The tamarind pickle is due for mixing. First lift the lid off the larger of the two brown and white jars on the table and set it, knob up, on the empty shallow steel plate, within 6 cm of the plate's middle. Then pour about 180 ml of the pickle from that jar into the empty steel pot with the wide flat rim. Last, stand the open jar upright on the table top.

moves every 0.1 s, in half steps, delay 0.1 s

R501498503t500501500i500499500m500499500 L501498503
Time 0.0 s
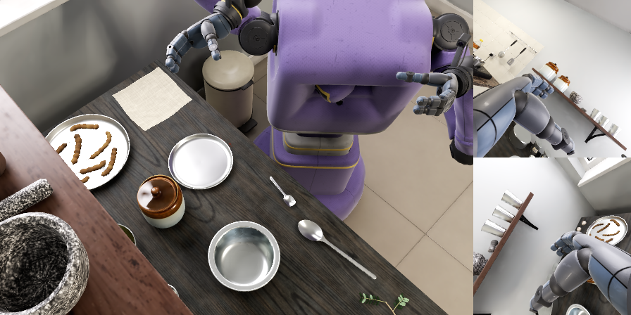C559 R477661404492508401408538510082t517489604i526592607m507592607e453662496 L583663384400492494492528596083t517511604i526408607m507408607e653743402

R497504501504498502500t500511501i500488500m500488500
R489516499507494504500
R474530489511490508500t500514501i500489500m500489500
R460542477517486511500t500506500i500496500m500496500
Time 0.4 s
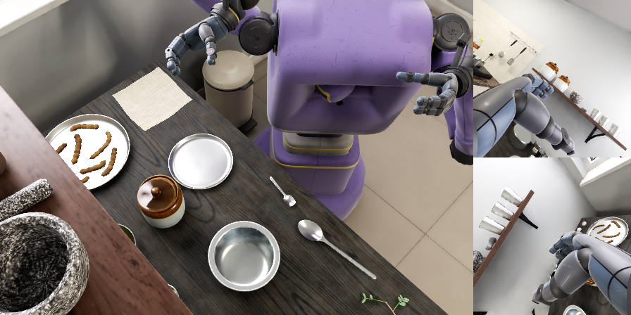C559 R475664403495512401407535509067t517499605i526582607m507582607e452664495 L583663384400492494492528596083t517511604i526408607m507408607e652743402

R452552475519484510500t500506500i500495500m500495500
R448560479523484512500t500501500i500499500m500499500
R453560486522482514500t500508500i500495500m500497500
R463552494520484513500t500501500i500499500m500500499
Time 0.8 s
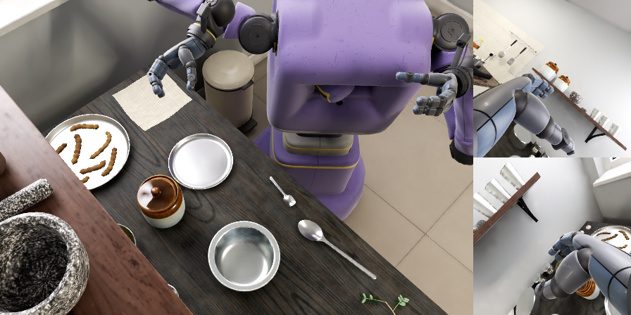C559 R464677397505528404403526502056t517505606i526577607m507577607e441681492 L583663384400492494492528596083t517511604i526408607m507408607e652743402

R469550499520484513500t500508500i500494500m500497500
R470556505522484514500t500498500i500498500
R471560507524482515500i500499500m500499500
R473562508526482516500
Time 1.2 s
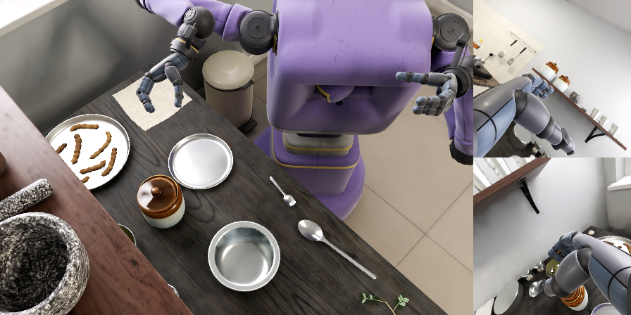C559 R458689397514543411402516492049t517509606i526574607m507574607e438692496 L583663384400492494492528596083t517511604i526408607m507408607e653743402

R472564506524482515500
R467564498525480513500
R463562494527480514500
R462562491526482516500
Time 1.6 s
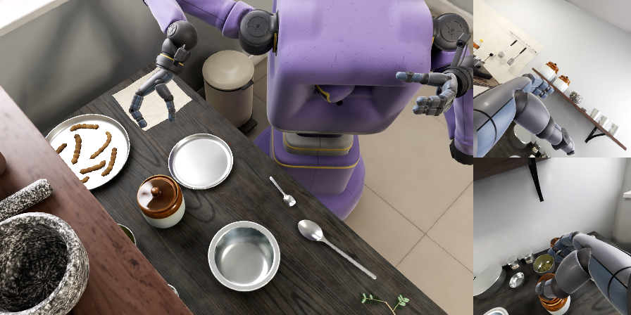C559 R451704397521561424402508480052t517506606i526574607m507574607e442690506 L583663384400492494492528596083t517511604i526408607m507408607e653743402

R463564489524482515500
R465568486524482515500
R470574480522482514500
R482580470519486512500
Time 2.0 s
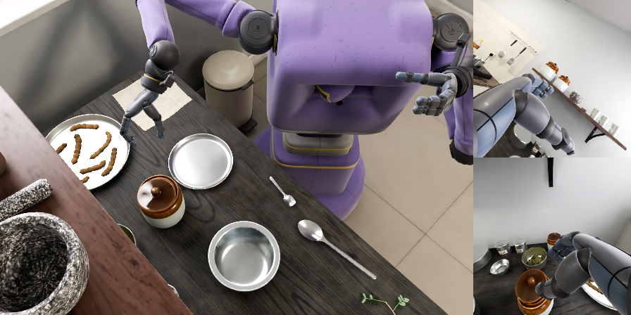C559 R442720393523576439406502467052t517506606i526574607m507574607e442689504 L582663384400492494492528596083t517511604i526408607m507408607e652743402

R494580465513490509500
R507568465
R513552471
R514536478500500500500
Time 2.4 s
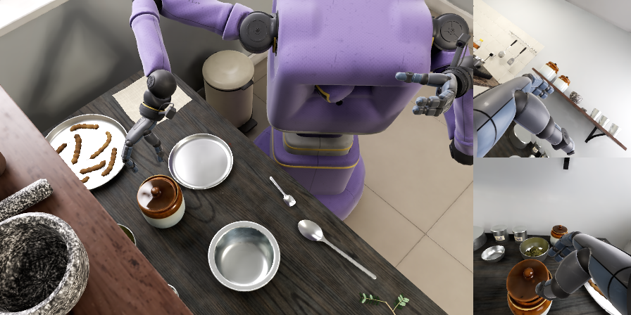C559 R441737386523582447408500461052t517506606i526574607m507574607e437693494 L582663384400492494492528596083t517511604i526408607m507408607e652743402

R510522485
R506508494
hold
hold
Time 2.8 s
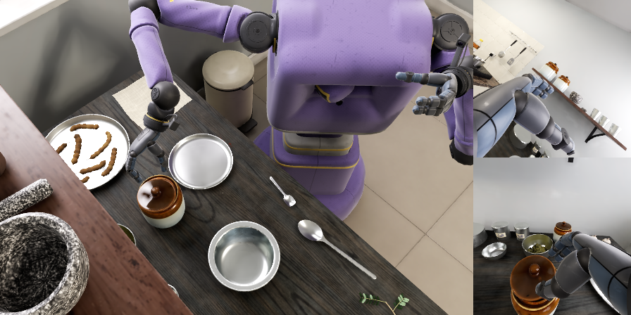C559 R443742383523582447408500461052t517506606i526574607m507574607e436697489 L583663384400492494492528596083t517511604i526408607m507408607e652743402

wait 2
R504494502
R505492503
hold
R501496503
hold
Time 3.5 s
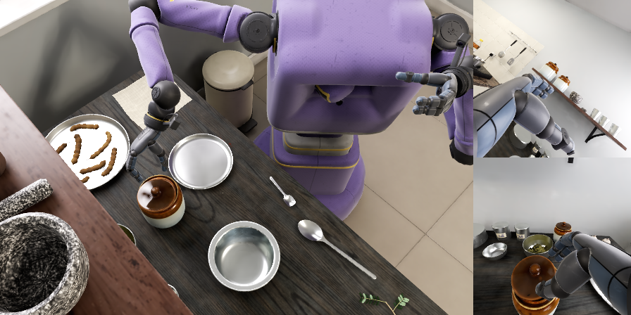C559 R443741383523582447408500461052t517506606i526574607m507574607e436697489 L583663384400492494492528596083t517511604i526408607m507408607e652743402

hold
R505504496t500505500i500495500m500495500
R508510489
R510518481i500495500m500495500
R510520476i500498500m500499500
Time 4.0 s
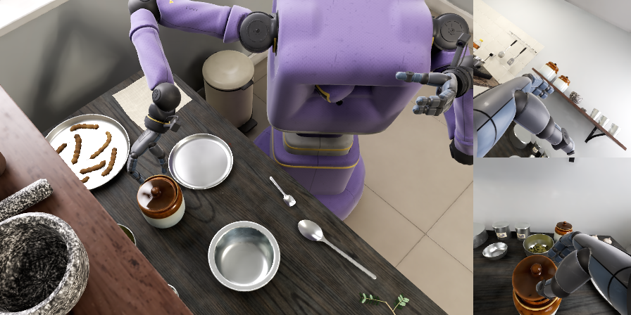C559 R444742381523582447408500461046t517509606i526571607m507571607e435698487 L583663384400492494492528596083t517511604i526408607m507408607e652743402

R510520476t501511499i500492499m500496500
R509518480t500503500i500497500m500498500
R507514486t500510498i500491498m500495499
R507508490t499496500i500501500m500501500
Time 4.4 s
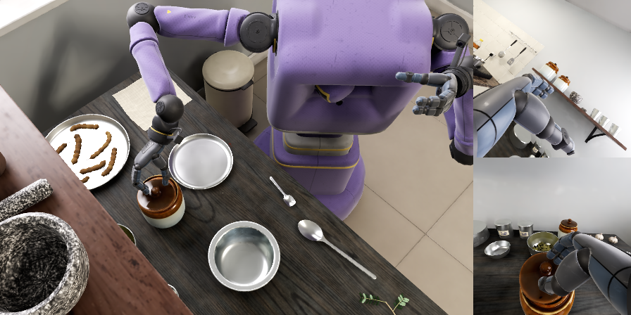C559 R445747376523582447408500461034t517516605i526566606m507566606e434703481 L582663384400492494492528596083t517511604i526408607m507408607e652743402

R505502496i500502500m500502500
Rt500494501
Rm500503500
hold
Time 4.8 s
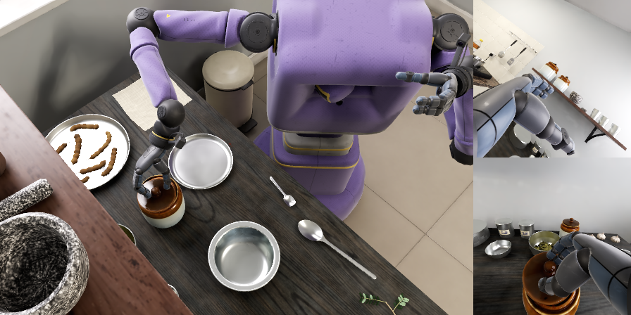C559 R446749374523582447408500461037t516514605i526567606m507567606e434705479 L583663384400492494492528596083t517511604i526408607m507408607e652743402

hold
Rm500502501
hold
hold
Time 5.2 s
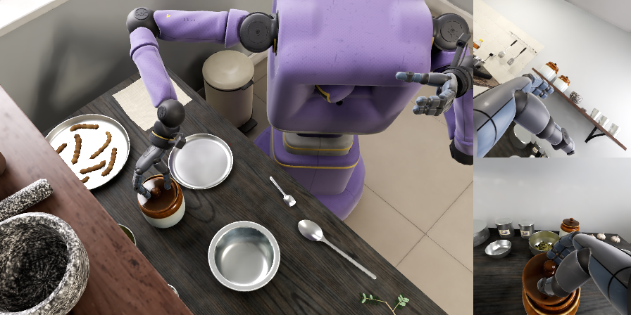C559 R446749374523582447408500461039t517512606i526568606m507568606e434705479 L583663384400492494492528596083t517511604i526408607m507408607e652743402

Rt500506500i500495500m500496500
Rt500505500m500495500
Rt500505500i500495500m500495500
Rt500504500i500495500m500495500
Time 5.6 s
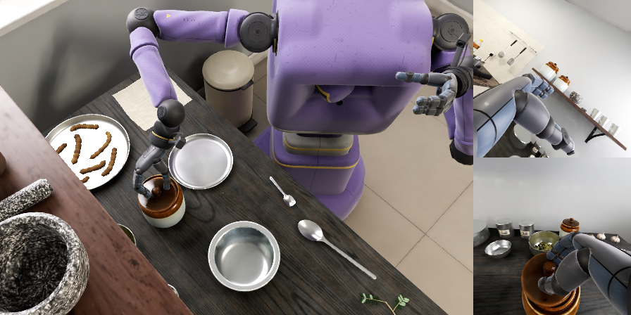C559 R446749374523582447408500461033t517516606i526565606m507565606e434705479 L583663384400492494492528596083t517511604i526408607m507408607e652743402

Rt500504500i500495500m500495500
Rt500504500i500495500m500495500
Rt500504500i500495500m500495500
Rt500504500i500495500m500495500
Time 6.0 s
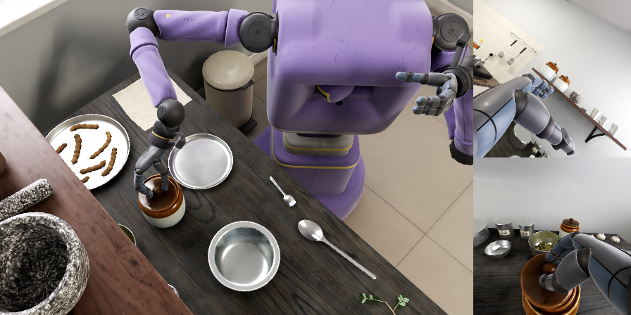C559 R446749374522582447408500461024t517520606i526560607m507560607e434705479 L583663384400492494492528596083t517511604i526408607m507408607e652743402

Rt500504500i500495500m500495500
Rt500504500i500495500m500495500
Rt500499500i500494500m500501500
Ri500494500m500501500
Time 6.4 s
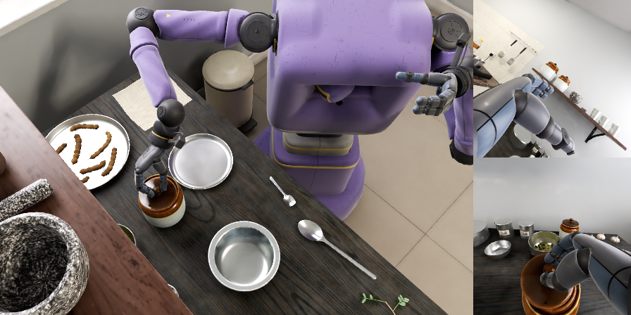C559 R446749374522582447408500461017t517523606i526556607m507556607e434705479 L582663384400492494492528596083t517511604i526408607m507408607e652743402

Ri500494499
hold
Ri500494499
hold
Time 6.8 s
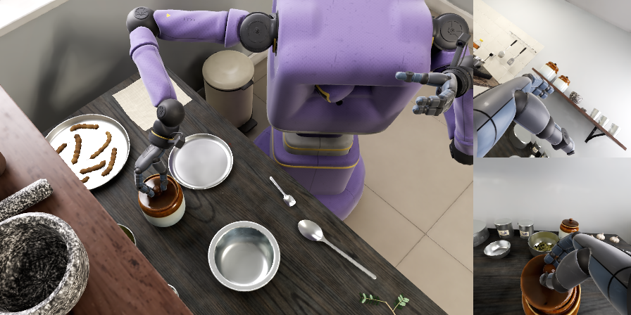C559 R445749375522582447408500461018t517521606i526555607m507555607e434705479 L582663384400492494492528596083t517511604i526408607m507408607e652743402

Rt500502499i500498499m500499499
Rt500508498i500495498m500497499
Rt501513497i500491497m500495498
Rt501516496i500488496m500493498
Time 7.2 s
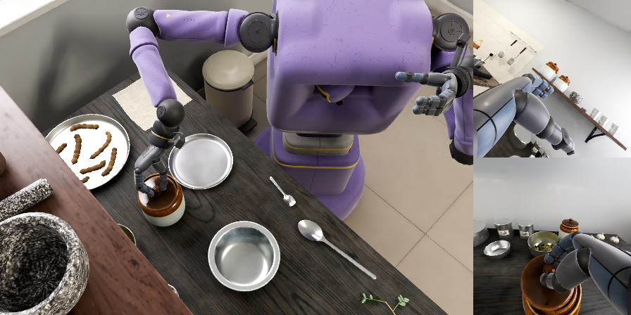C559 R445749374522582447408500461017t517522605i526555607m507555607e434705479 L582663384400492494492528596083t517511604i526408607m507408607e653743402

hold
hold
Ri500490496
hold
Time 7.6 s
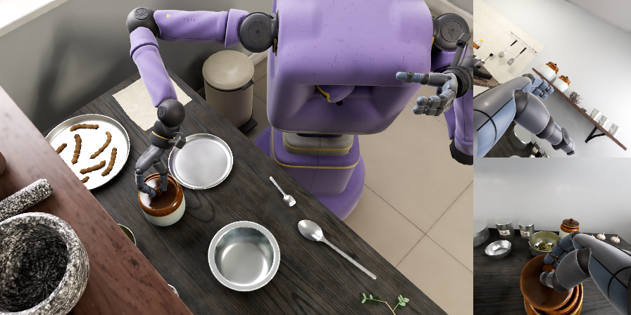C559 R446749374522582447408500461014t518523606i526554606m507554606e434705479 L583663384400492494492528596083t517511604i526408607m507408607e653743402

hold
hold
hold
hold
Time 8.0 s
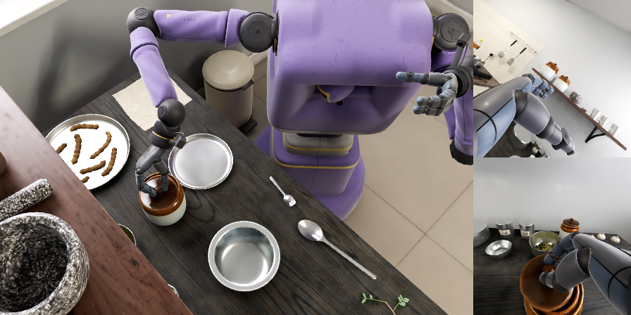C559 R446749374523582447408500461014t519523606i526553606m507553606e434705479 L583663384400492494492528596083t517511604i526408607m507408607e652743402

Rt498516495
hold
hold
R496486503t497517495i500493497m500498499
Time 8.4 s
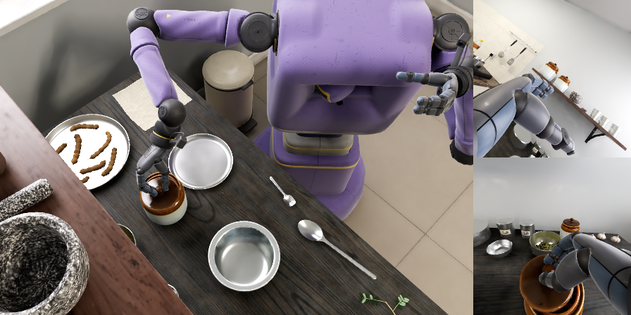C559 R447749374523582447408500461014t519522606i526552606m507552606e434705479 L583663384400492494492528596083t517511604i526408607m507408607e652743402

R496470503
R502450505500498500500
R509438518500492500500t497511497i500494498m500497499 L504496505
R520456547499480502500t498513497i500492497e509464552
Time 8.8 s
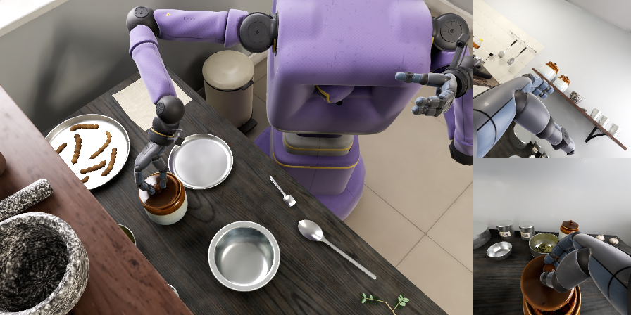C559 R446744375523582448408501460014t518523606i526554606m507554606e434704480 L582663383400492494492528596083t517511604i526408607m507408607e652743402

R531482570497468501500t498514496i500491497m500496499e518448582
R534498581498464499500t499516495i500490496m500495498e528444585
R535506584501462498500e535446580
R537514583500462500500
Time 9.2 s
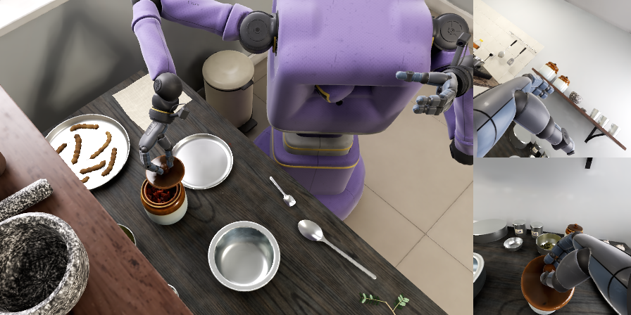C559 R453739390535582454420500439014t517524606i526554607m507554607e440690500 L583663384400492494492528596083t517511604i526408607m507408607e653743402

R537522583500462500500
R537540576500466500500
R533560565500472500500
R527580548501482498500
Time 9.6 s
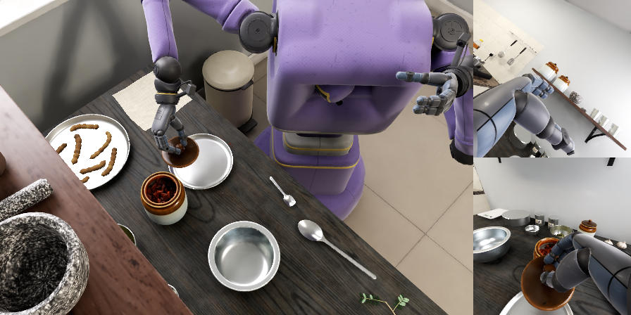C559 R460745406544582464437500422014t517524606i526554607m507554607e447683510 L583663384400492494492528596083t517511604i526408607m507408607e653743402

R521588529501492498500
R518582517500496500500
R513568509
R510550507502500501500
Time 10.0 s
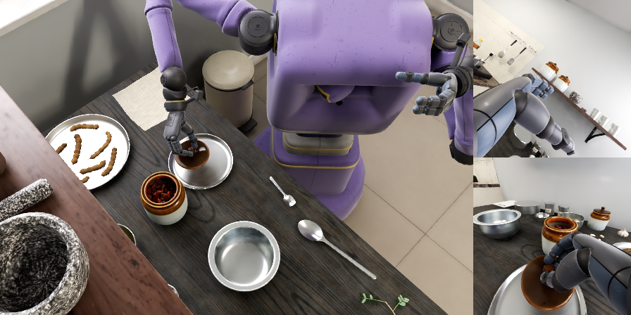C559 R464764413548581467444500417014t517524606i526554607m507554607e444696513 L582663384400492494492528596083t517511604i526408607m507408607e652743402

R508532506t498515496
R504514505
R501502503
hold
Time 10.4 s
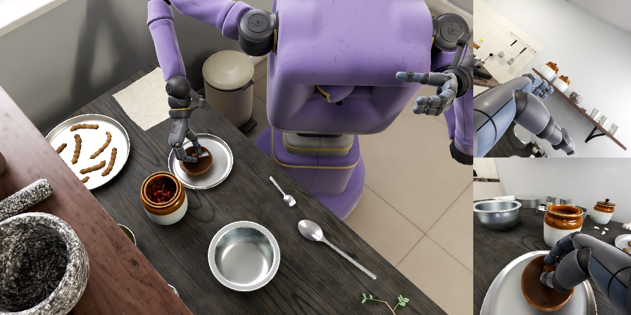C559 R466772414548582468444500417014t517524606i526554607m507554607e443704513 L583663384400492494492528596083t517511604i526408607m507408607e653743402

hold
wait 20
Rt497515495i500489495
hold
hold
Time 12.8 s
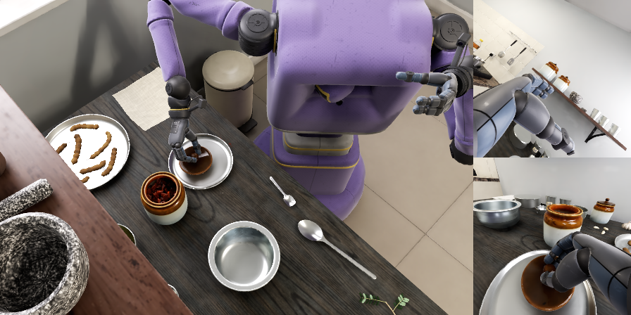C559 R466772414548582468444500417014t517523606i526554606m507554606e443704513 L583663384400492494492528596083t517511604i526408607m507408607e653743402

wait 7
Rm500496499
hold
hold
hold
hold
R502500501
R502504501
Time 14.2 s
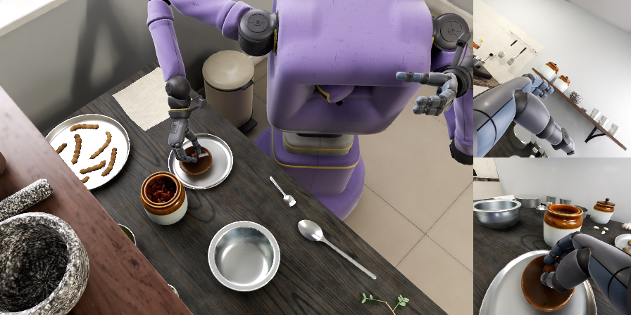C559 R466772414548582468444500417015t517523606i526554606m507554606e443704513 L583663384400492494492528596083t517511604i526408607m507408607e653743402

R501506503
R503508504
R504508502
R502508501
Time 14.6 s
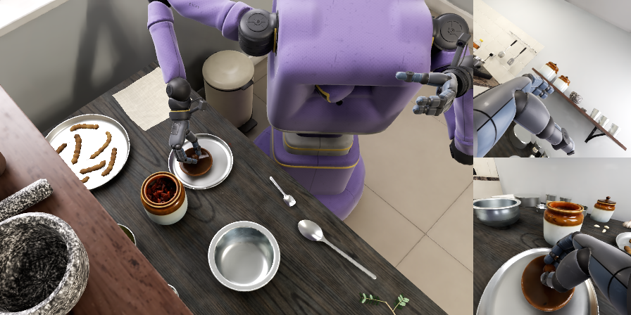C559 R466775414548582468444500417015t517523606i526554606m507554606e443706513 L583663384400492494492528596083t517511604i526408607m507408607e653743402

R502506501e499518502
R501508503e501522503
R501508503
R501508503
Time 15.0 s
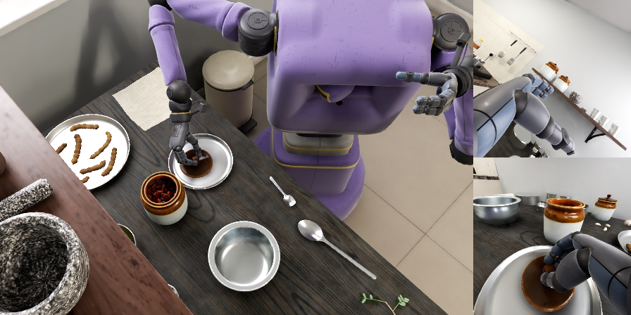C559 R466777413548582468444500417014t517523606i526554606m507554606e443709513 L583663384400492494492528596083t517511604i526408607m507408607e653743402

R501496503
hold
hold
hold
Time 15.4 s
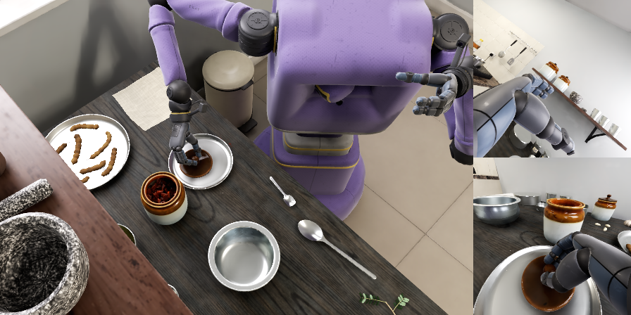C559 R466777413548582468444500417015t517523606i526554606m507554606e443709513 L583663383400492494492528596083t517511604i526408607m507408607e653743402

hold
hold
hold
hold
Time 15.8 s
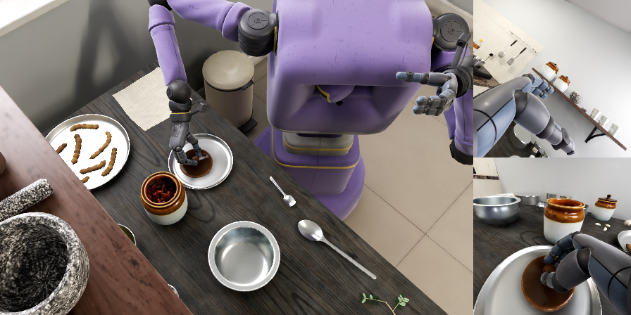C559 R466777414548582468444500417015t517523606i526554606m507554606e443709513 L583663384400492494492528596083t517511604i526408607m507408607e653743402

hold
hold
hold
hold
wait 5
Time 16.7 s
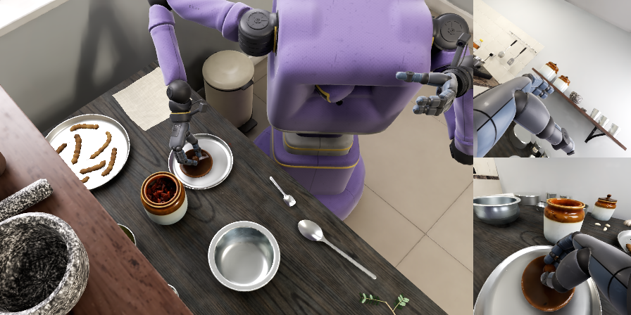C559 R466777414548582468444500417015t517523606i526554606m507554606e443709513 L583663384400492494492528596083t517511604i526408607m507408607e653743402

hold
hold
hold
hold
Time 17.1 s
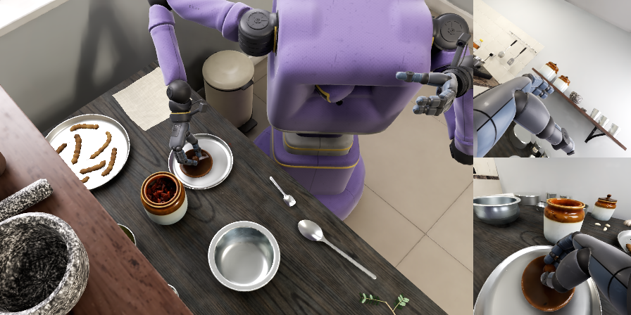C559 R466777414548582468444500417015t517523606i526554606m507554606e443709513 L583663384400492494492528596083t517511604i526408607m507408607e653743402

hold
hold
hold
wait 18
R501498503t499511497i500492496m500498499
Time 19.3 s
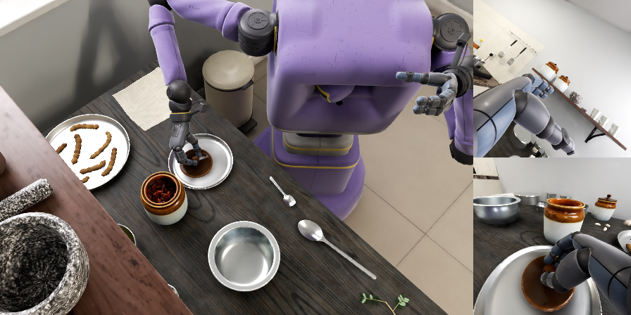C559 R466777414548582468444500417015t517523606i526554606m507554606e443709513 L583663384400492494492528596083t517511604i526408607m507408607e653743402

R501500503t500503499i500498499m500499500
Rt500499500i500501500m500501500
Rt500497500i500504500m500504500
Rt499495500i500507500m500507500
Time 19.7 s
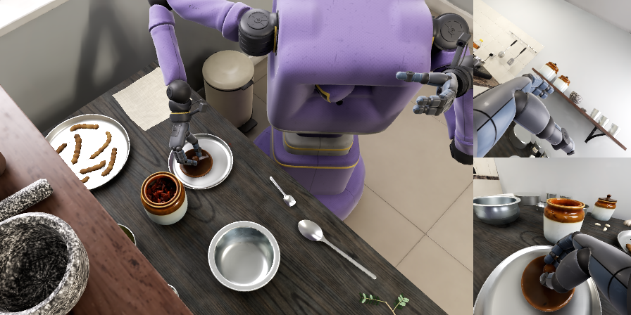C559 R466777414548582468444500417017t517522606i526555606m507555606e443709513 L583663384400492494492528596083t517511604i526408607m507408607e653743402

Rt499491500i500510500m500512500
Rt500494500m500512500
R502498501t500497500m500510500
Rm500507500
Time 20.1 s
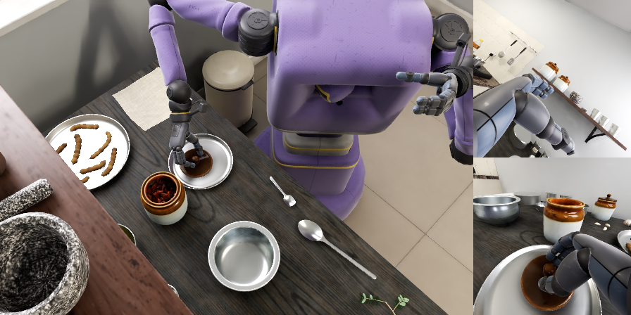C559 R465777414548582468444500417035t517515606i526565606m507565606e443709513 L583663384400492494492528596083t517511604i526408607m507408607e653743402

Rm500502500
Rm500499500
R500492504t500490500i500508500m500508500 L496502503499500497500
R492478507t500479500i500521500m500521500 L484514501500502491500
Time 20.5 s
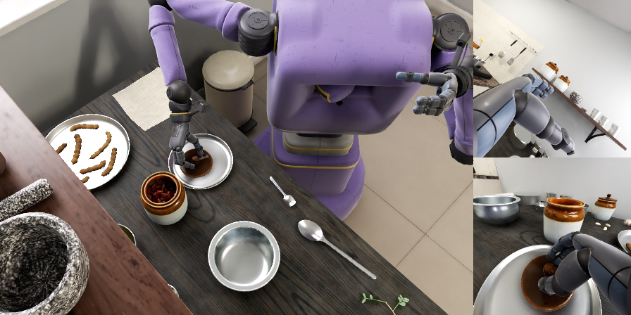C559 R465777414548582468444500417037t517514606i526567606m507567606e443709513 L582663384400492494492528596083t517511604i526408607m507408607e653743402

R482466513t500478499i500524500m500523500 L470526498501504485500
R468458517500500496500t500483498m500517500 L455540495503506477500
R461458518497500492500 L449544493504506475500
R460470511497502489500 L453540495503506477500
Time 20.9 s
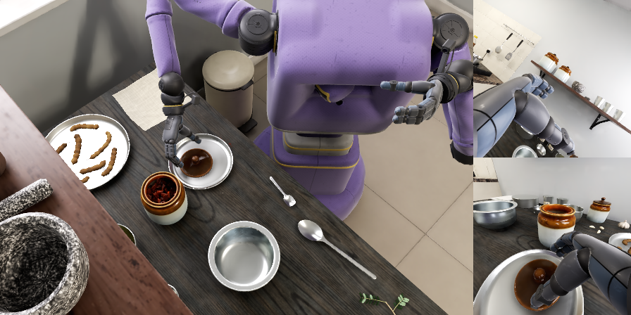C559 R460770416550581468444501417082t517491605i526590607m507590607e444699514 L574671383400506498499527596083t517511604i526408607m507408607e652742401

R461482504496502486500 L456536497502506479500
R462486503495502484500e494434434 L459534496503506481500
R457488500496502482500e493442424 L453540495503506477500
R449490498496502478500e491464427 L442550494504508471500e495468488
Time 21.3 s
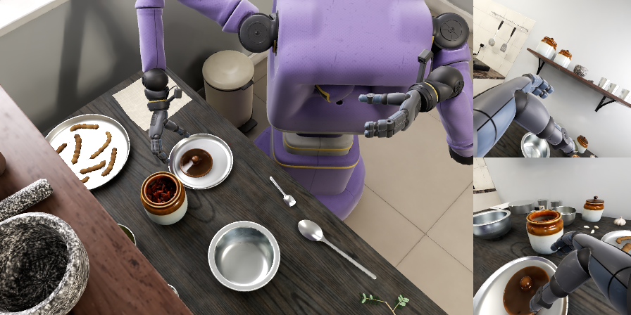C559 R451766417558574465444505418082t516489604i526592607m507592607e444683505 L564680381403522503508524597083t517511604i526408607m507408607e650740400

R448492495493502474500e488488437 L433556494503508468500e495460484
R449494489494502472500e483510446 L429560494504508466500e491450484
R451498477494502472500 L424562494505510464500e484440483
R456502463494502472500 L425562492504510463500e472440485
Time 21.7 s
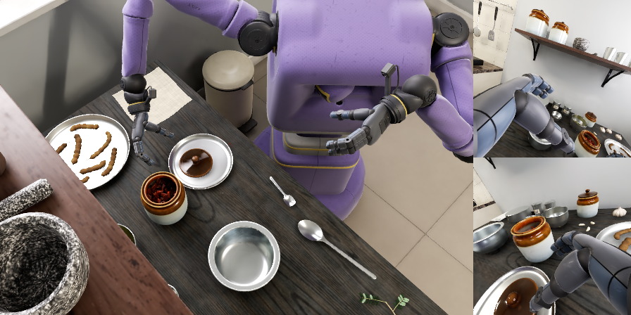C559 R440765414571559462444514418082t516489604i526592607m507592607e442678491 L549694379412546510520517597083t517511604i526408607m507408607e648732397

R464508449494502472500 L428564491503510465500e454458489
R471514435494504472500 L425564492504510466500
R478516434493504474500 L431556493505508469500
R483512441493502478500 L444548495503506472500
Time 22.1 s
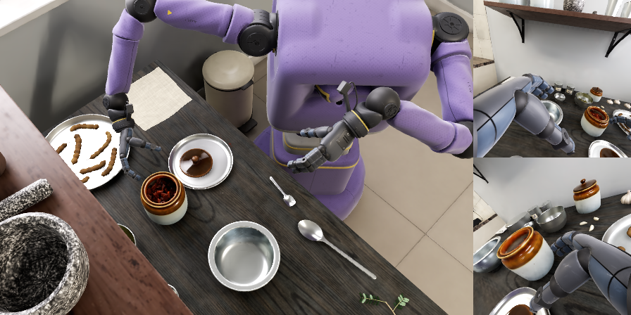C559 R432768400582539458447523418082t516489604i526592607m507592607e435694480 L531711377430568519531506595083t517511604i526408607m507408607e635720394

R489508456497502485500 L458536498502504479500
R494504469498502490500 L470524500501504485500
R496500482498502495500 L482514500500502491500e481484501
R498498495499500497500
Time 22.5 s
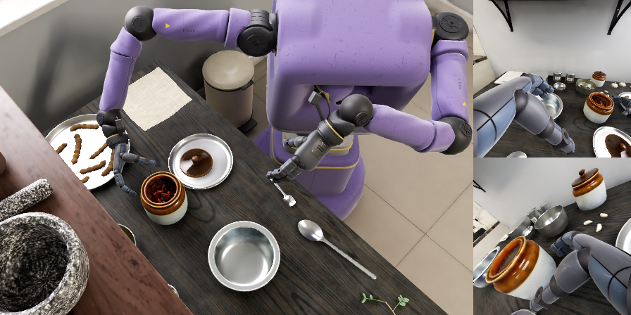C559 R429769392585531457449526418082t516489604i526592607m507592607e434702477 L524718376439576522534500594083t517511604i526408607m507408607e628717395

R502496501
hold
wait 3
L504496505
hold
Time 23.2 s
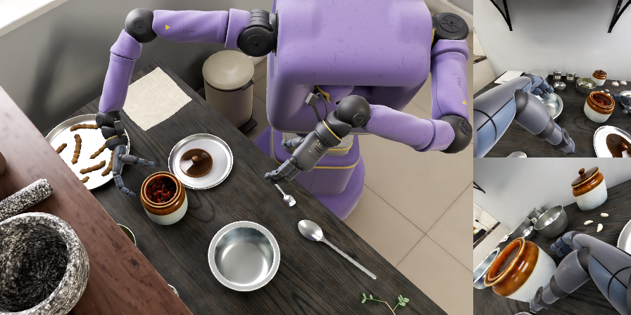C559 R429770392585530457449526418082t516489604i526592607m507592607e434703477 L523718376439577522534500594083t517511604i526408607m507408607e627715395

hold
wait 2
Rt500498499i500503499m500503499
Rt501491496i500509495m500509495
Rt500485491i500516490m500516490
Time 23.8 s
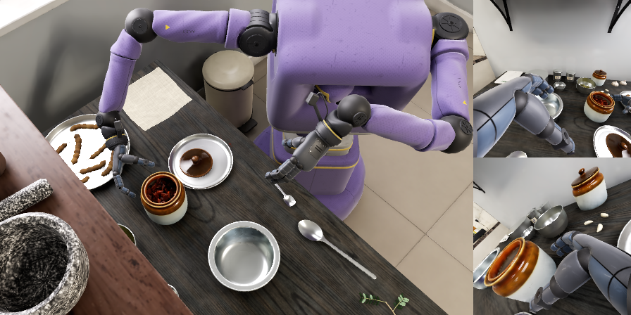C559 R429770392585530457449526418082t517486603i526595605m507595605e434703477 L524718376439577522534500594083t517511604i526408607m507408607e627715395

Rt499484488i500517488m500517488
Rt499488490i500513490m500512490
Rt500494494m500507494
Rt501497497
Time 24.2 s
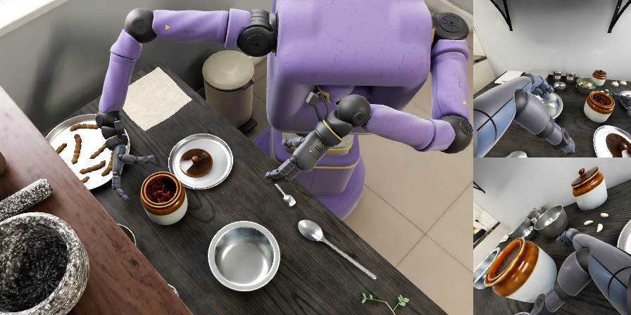C559 R429770392585530457449526418082t516471592i526611594m507611594e434703477 L524718376439577522534500594083t517511604i526408607m507408607e627715395

Rm500501499
hold
hold
hold
L504496502
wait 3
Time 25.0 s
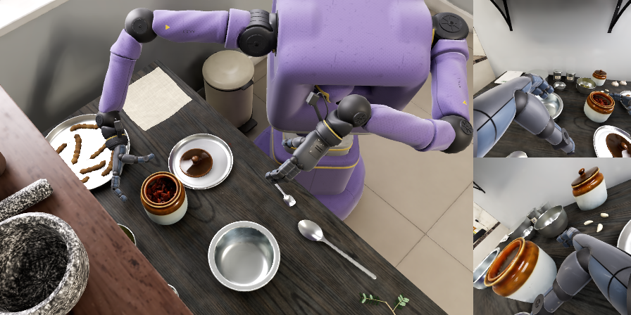C559 R429770392585530457449526418082t517469590i526613592m507613592e434703477 L524718376439576522534500594083t517511604i526408607m507408607e627715395

hold
hold
hold
hold
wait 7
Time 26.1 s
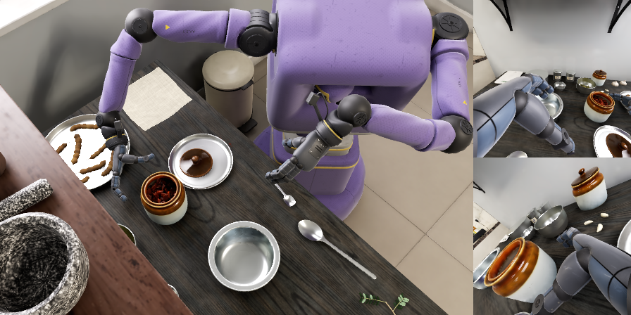C559 R429770392585530457449526418082t517469590i526613592m507613592e434703477 L524718376439577522534500594083t517511604i526408607m507408607e627715395

hold
hold
hold
hold
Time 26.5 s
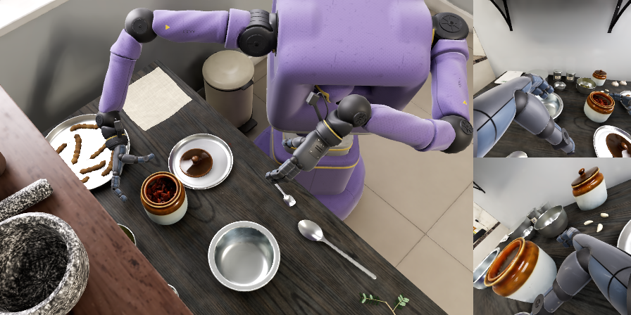C559 R429770392585530457449526418082t517469590i526613592m507613592e434703477 L524718376439577522534500594083t517511604i526408607m507408607e627715395

hold
hold
hold
hold
